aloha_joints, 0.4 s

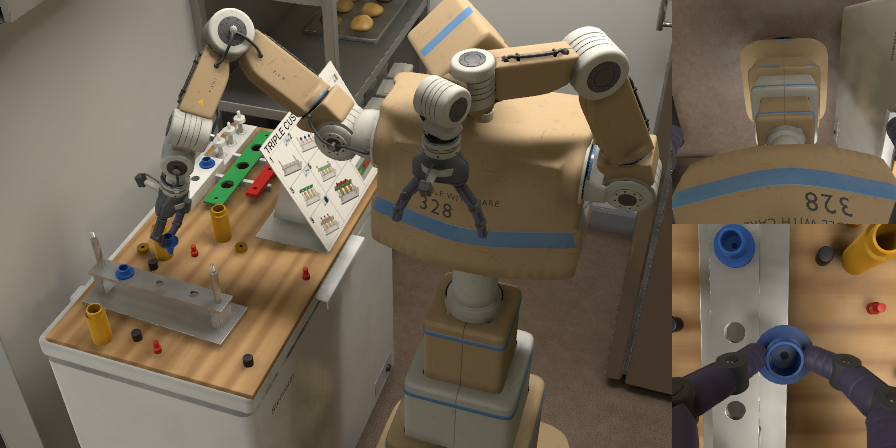R joints 0 135 -33 119 -50 10 -62, 203 -626 187, -3 -30 -95, -100 8 1, 21, tips 0 -18 146, 0 19 146. L joints 167 -14 -126 77 -28 83 -63, 284 -9 434, 0 0 -100, 0 -100 0, 126, tips 0 75 146, 0 -74 147. Torso joints 541. Base. Camera 1434 300 1390, -72 -31 -63, -36 93 -5
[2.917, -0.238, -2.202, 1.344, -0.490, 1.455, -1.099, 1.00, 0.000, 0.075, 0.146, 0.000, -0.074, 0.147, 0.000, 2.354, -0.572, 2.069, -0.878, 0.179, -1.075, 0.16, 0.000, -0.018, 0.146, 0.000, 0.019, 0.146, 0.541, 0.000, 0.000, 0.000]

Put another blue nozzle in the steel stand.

[2.918, -0.239, -2.199, 1.344, -0.491, 1.455, -1.097, 1.00, 0.000, 0.075, 0.146, 0.000, -0.074, 0.147, -0.237, 2.326, -0.312, 2.053, -0.881, 0.142, -0.966, 0.05, 0.000, -0.009, 0.141, 0.000, 0.003, 0.140, 0.541, 0.000, 0.000, 0.000]
